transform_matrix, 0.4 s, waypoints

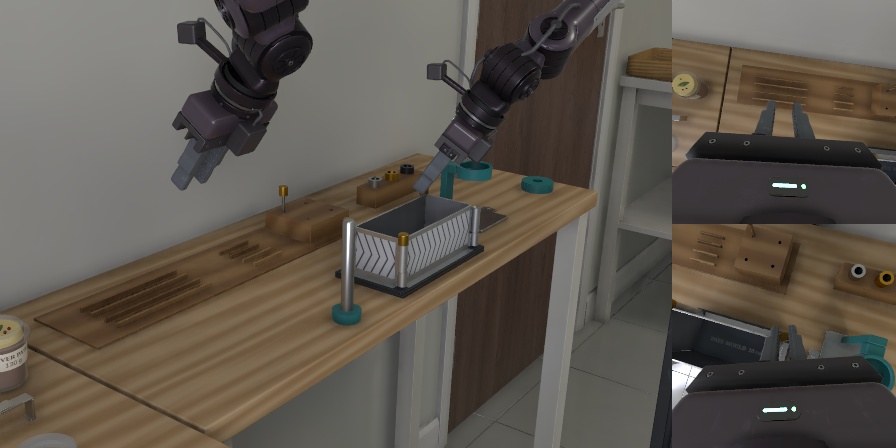R 376 -105 90, 52 19 -83, 35 -94 0, 13. L 444 307 184, 57 3 -82, 5 -100 0, 24. Base. Camera -309 1037 503, 56 -75 -34, -80 -60 2
right matrix: 0.779 0.354 0.518 0.376 0.296 -0.935 0.194 -0.105 0.553 0.002 -0.833 0.090; gripper: 0.013
left matrix: 0.819 0.046 0.571 0.444 0.035 -0.999 0.030 0.307 0.572 -0.005 -0.820 0.184; gripper: 0.024
base: 0.000 0.000 0.000

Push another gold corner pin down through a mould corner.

right matrix: 0.773 0.355 0.526 0.376 0.294 -0.935 0.199 -0.105 0.562 0.001 -0.827 0.091; gripper: 0.026
left matrix: 0.819 0.046 0.571 0.444 0.035 -0.999 0.030 0.307 0.572 -0.004 -0.820 0.184
